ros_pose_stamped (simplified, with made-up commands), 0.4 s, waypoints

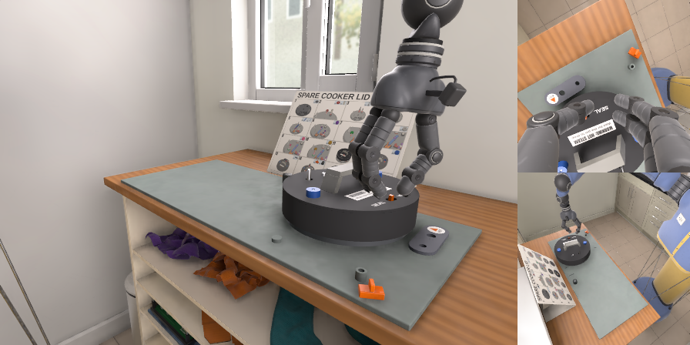R 766 -363 123, -11 4 -99, -96 24 12, 32, tips 0 -28 177, 15 27 178, -15 27 178. Base. Camera 362 -701 278, 43 86 -27, 89 -45 -1
pose: {position: {x: 0.7662, y: -0.3626, z: 0.1228}, orientation: {x: 0.614, y: -0.787, z: -0.049, w: 0.033}}
gripper: {position: 0.0323}
thumb: {thumb_x: 0.0000, thumb_y: -0.0279, thumb_z: 0.1767}
index: {index_x: 0.0152, index_y: 0.0272, index_z: 0.1780}
middle: {middle_x: -0.0152, middle_y: 0.0266, middle_z: 0.1782}
base: {forward: 0.0000, left: 0.0000, turn_left: 0.000}

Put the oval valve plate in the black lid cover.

pose: {position: {x: 0.7930, y: -0.4013, z: 0.0836}, orientation: {x: 0.772, y: -0.631, z: -0.047, w: 0.059}}
gripper: {position: 0.0321}
thumb: {thumb_x: 0.0000, thumb_y: -0.0279, thumb_z: 0.1768}
index: {index_x: 0.0152, index_y: 0.0279, index_z: 0.1781}
middle: {middle_x: -0.0152, middle_y: 0.0265, middle_z: 0.1783}
base: {forward: 0.0000, left: 0.0001, turn_left: 0.000}
